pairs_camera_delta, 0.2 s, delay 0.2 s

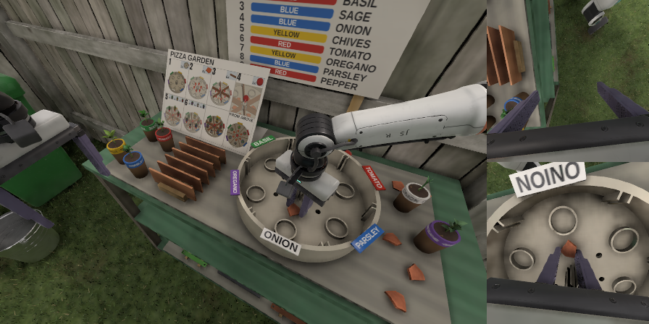R 144 121 536, 9 64 76, -66 -54 52, 32. L -357 68 426, 0 69 72, -36 67 -65, 128. Base. Head -5 46. Camera 523, 0 -69 -72

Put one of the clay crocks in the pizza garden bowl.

R: position x=+0 y=+6 z=+6 rotation rx=+0.1 ry=-0.4 rz=-0.3 grip=-32 | L: position x=+0 y=+0 z=+0 | base forward=+0 left=+0 turn_left=+0.0
